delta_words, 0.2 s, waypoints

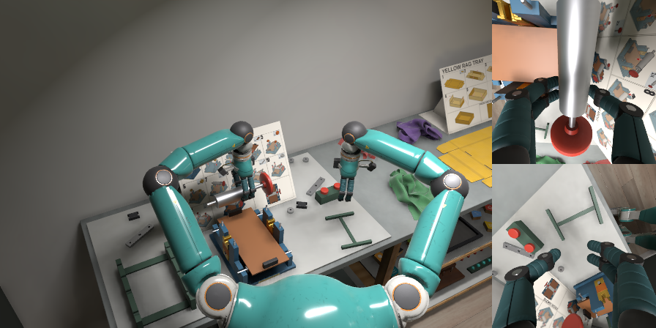R 317 989 1085, 0 100 1, -12 1 -99, 40, tips 0 -29 146, 12 28 146, -12 28 147. L -15 996 1095, 0 100 0, -46 0 89, 38, tips 0 28 145, 12 -28 147, -12 -27 147. Base. Camera 1177, 0 63 78, 100 0 0

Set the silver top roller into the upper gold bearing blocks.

R right 0 close 1t500500500i500500500m500500500 L up 4 close 15t500471489i500523492m500524492 B500500500
